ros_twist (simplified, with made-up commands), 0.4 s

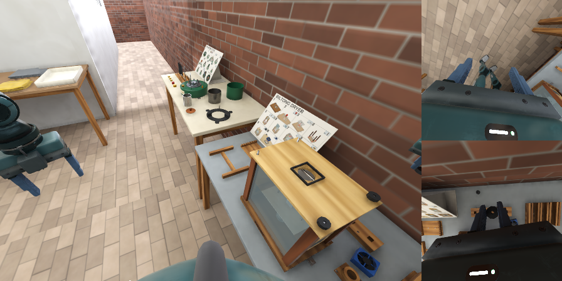R 433 -620 338, 24 -37 -90, -85 -53 -1, 24. L 375 390 361, 0 0 -100, 64 -76 0, 82. Base. Head 0 40. Camera 114 0 713, 77 0 -64, 0 -100 0

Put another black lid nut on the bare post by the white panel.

right_twist: {linear: {x: 0.126, y: 0.220, z: 0.049}, angular: {x: -0.01, y: 0.01, z: 0.19}}
right_gripper: {position: 0.014}
left_twist: {linear: {x: 0.000, y: 0.000, z: 0.000}, angular: {x: 0.00, y: 0.00, z: 0.00}}
left_gripper: {position: 0.082}
cmd_vel: {linear: {x: 0.000, y: 0.000}, angular: {z: 0.000}}
head: {pan: 0.00, tilt: 0.00}
